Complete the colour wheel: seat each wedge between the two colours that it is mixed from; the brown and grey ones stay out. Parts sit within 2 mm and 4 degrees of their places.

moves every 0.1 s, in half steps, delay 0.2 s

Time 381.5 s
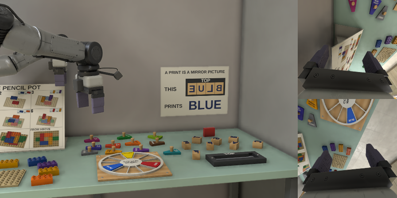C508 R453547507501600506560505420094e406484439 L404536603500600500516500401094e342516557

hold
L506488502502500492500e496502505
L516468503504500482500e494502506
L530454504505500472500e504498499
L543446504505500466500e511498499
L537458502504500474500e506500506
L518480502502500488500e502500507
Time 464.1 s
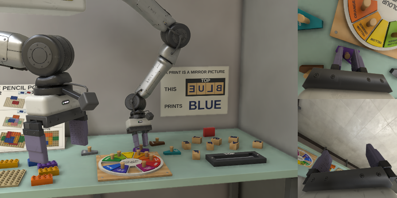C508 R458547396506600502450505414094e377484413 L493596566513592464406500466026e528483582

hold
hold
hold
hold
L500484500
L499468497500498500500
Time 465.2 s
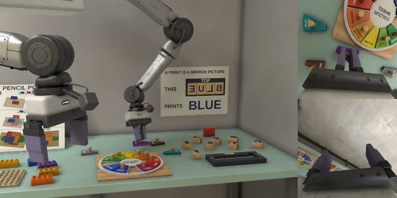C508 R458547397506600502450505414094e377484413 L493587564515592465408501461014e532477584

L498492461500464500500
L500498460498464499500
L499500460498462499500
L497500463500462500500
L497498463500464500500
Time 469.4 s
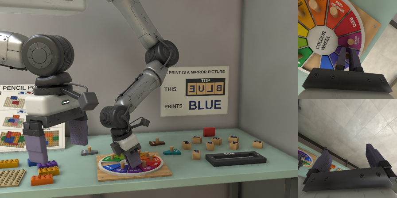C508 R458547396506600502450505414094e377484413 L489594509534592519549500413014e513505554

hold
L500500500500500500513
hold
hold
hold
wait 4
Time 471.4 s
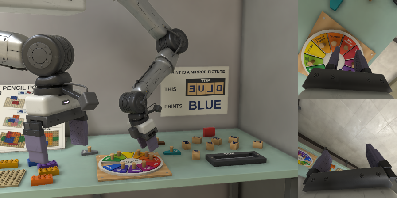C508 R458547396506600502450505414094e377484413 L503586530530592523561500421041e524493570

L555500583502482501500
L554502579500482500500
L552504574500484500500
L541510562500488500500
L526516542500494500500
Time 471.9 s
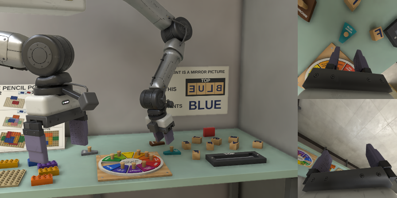C508 R458547396506600502450505414094e377484413 L518586552526592528573500432041e530481584

L513516523
L506512508
L502508501
L501506498
hold
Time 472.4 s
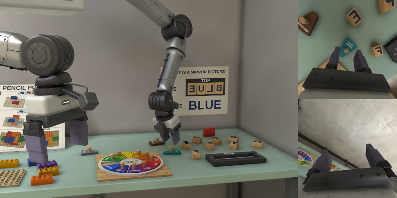C508 R458547396506600502450505414094e377484413 L524589560525592529576500435041e530478587

hold
hold
L501508503500498500486e502504492
L502518507
L502524507
L502526507
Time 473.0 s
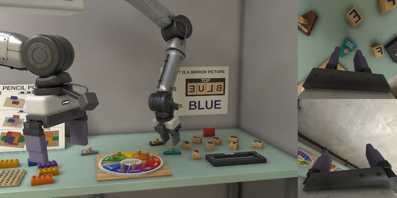C508 R458547396506600502450505414094e377484413 L524590560525592529576500435041e530478586

L501522503
L500514500
L500506500
hold
L500500500500500500474
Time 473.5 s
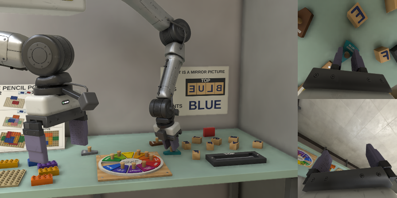C508 R458547396506600502450505414094e377484413 L524596561525592529577500436027e528482584

L500500500
hold
hold
hold
hold
hold
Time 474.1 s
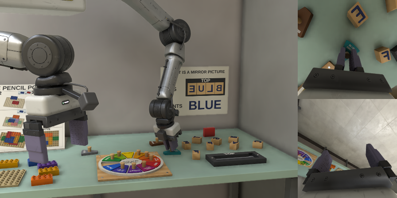C508 R458547396506600502450505414094e377484413 L524596561525592529577500436015e528482584

hold
L500486500
L498468499
L491452495500494500500
L480448489500486500500
L475460486500476500500
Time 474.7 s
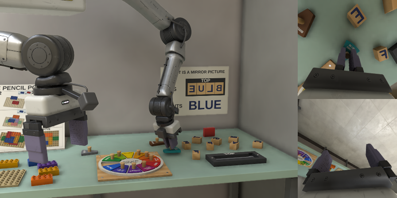C508 R458547396506600502450505414094e377484413 L524593561525592529577500436014e529480585

L475476486500468500500
L475486486502464501500
L475492486502462501500
L477496488500462500500
L477496488500464500500
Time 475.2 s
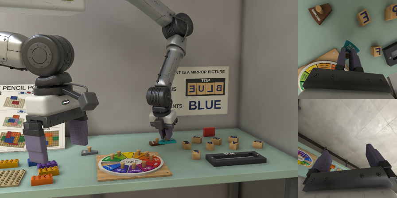C508 R458547396506600502450505414094e377484413 L518584558517592535590500456014e531476587

L477496488500464500500
L477498486500464500500
L475500486500464500500
L475500486500464500500
L477500486500462500500
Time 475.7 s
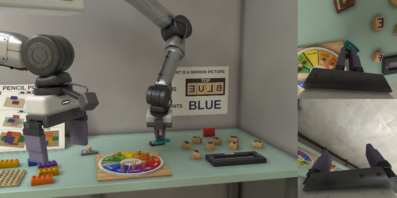C508 R458547396506600502450505414094e377484413 L512583555504592539599500489014e530479587

L477500486500462500500
L477500486500464500500
L475500487499464502500
L475500486499464502500
L478500484500464500500
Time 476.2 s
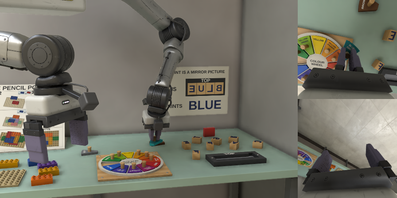C508 R458547396506600502450505414094e377484413 L505583551491592538597500524014e528481587

L478500484500464500500e496504501
L475500486500464500500e496504501
L476500484500462500500
L476500484500462500500
L477500486500464500500
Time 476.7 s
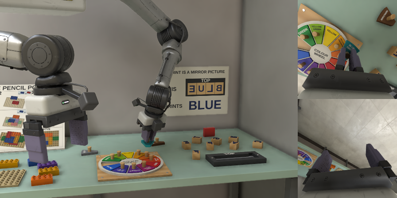C508 R458547396506600502450505414094e377484413 L499583547479592533585500553014e526483587

L477500486500464500500
L478500484498464499500
L478500484498464499500
L476500484500464500500
L476500484500464500500
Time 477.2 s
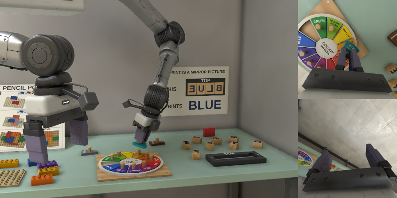C508 R458547396506600502450505414094e377484413 L492583542469592523559500581014e523485590

L478500482500464500500
L480500485500462500500
L478500482500462500500
L478500484500464500500
L478500482500464500500
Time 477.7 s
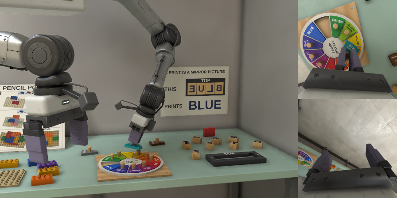C508 R458547396506600502450505414094e377484413 L486583538463592511527500596014e519487593

L480500485500464500500
L480500485498464499500
L478500482498464499500
L478500484500464500500
L480500483500464500500
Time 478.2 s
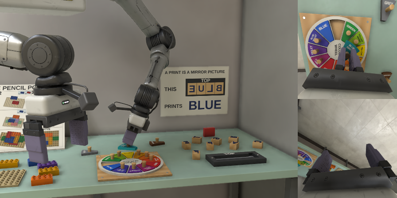C508 R458547396506600502450505414094e377484413 L480583533462592497492500600014e514489596

L480500485500464500500
L480500485500462500500e468510515
L478502482500462500500
L479504480500464500500
L470510477500466500500
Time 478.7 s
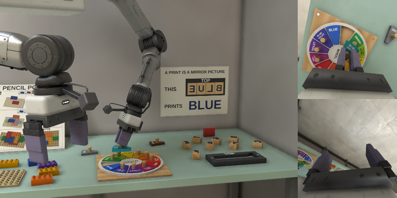C508 R458547396506600502450505414094e377484413 L475583530464592486462500593014e505492601

L464518475498472499500
L471530480498484499500
L483536488500494500500
L496526494
L498514499
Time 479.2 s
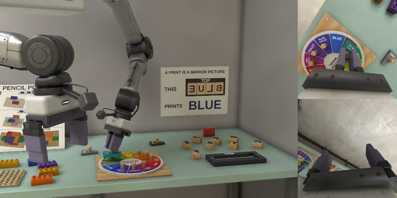C508 R458547396506600502450505414094e377483413 L466587523470592475436500577014e491499602

L499506502
hold
L500500500
hold
hold
L500502500
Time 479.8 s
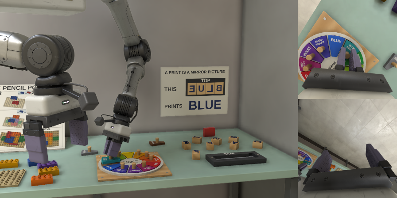C508 R458547396506600502450505414094e377483413 L466591523470592475435500576014e489501600

L498504499
L499506497
L499508497
L500510500
L500510500
L500508500
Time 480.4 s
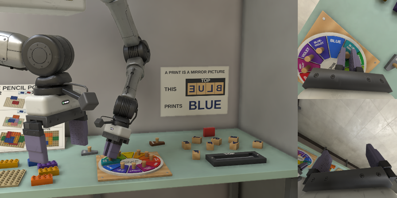C508 R458547396506600502450505414094e377483413 L465593522470592475435500576014e489502599

L502506501
L502504501
L500502500
hold
hold
L500500500500500500512
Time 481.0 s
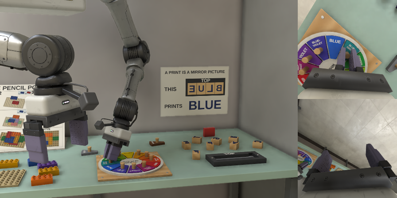C508 R458547396506600502450505414094e377483413 L466595523470592475435500576014e488502598

hold
hold
hold
hold
hold
L500492500
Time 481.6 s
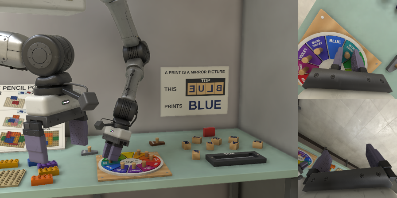C508 R458547396506600502450505414094e377483413 L466595523471592475435500576026e488502598

L500478500
L504454501
L508426502e527470528
L523412506500500500540e545458530
L550412508500500500540
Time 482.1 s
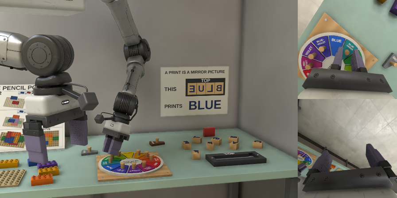C508 R458547396506600502450505414094e377483413 L466587523471592475435500576026e489500601

L566426511499500502540
L569442514500500500540
L555460512500500500540
L536474506500500500540
L518488502500500500540
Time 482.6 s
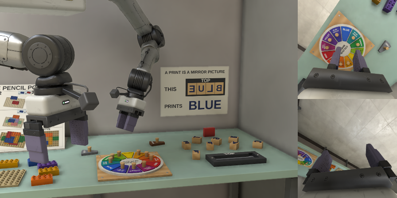C508 R458547396506600502450505414094e377484413 L480567526471592475435500576040e504487608

L506496500500500500540
hold
L500500500
hold
hold
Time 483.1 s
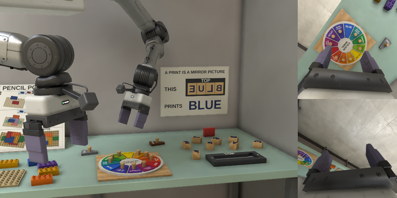C508 R458547396506600502450505414094e377484413 L484565526471592475435500576081e509483608

hold
hold
hold
hold
hold
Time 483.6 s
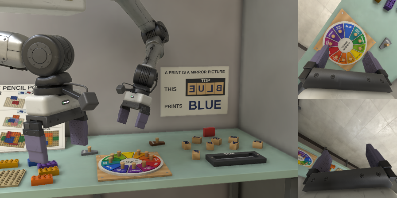C508 R458547396506600502450505414094e377484413 L484565526471592475435500576094e509482608

hold
hold
hold
hold
hold
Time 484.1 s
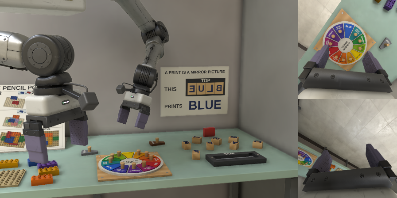C508 R458547396506600502450505414094e377484413 L484565526471592475435500576094e509482608

done
